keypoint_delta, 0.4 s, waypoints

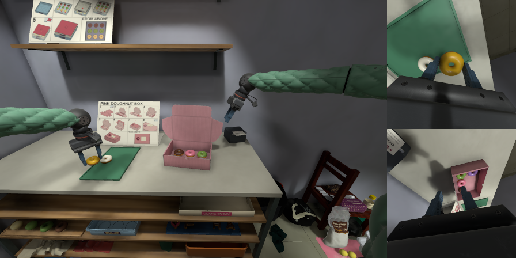R 185 280 743, -41 91 3, -13 -3 -99, 44. L -486 426 566, 0 100 0, -62 0 -78, 55. Base. Camera 509, 0 42 91, 100 0 0

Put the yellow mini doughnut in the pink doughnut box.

R500500499501500502500500502 L558494521504501504498500497 B500500500
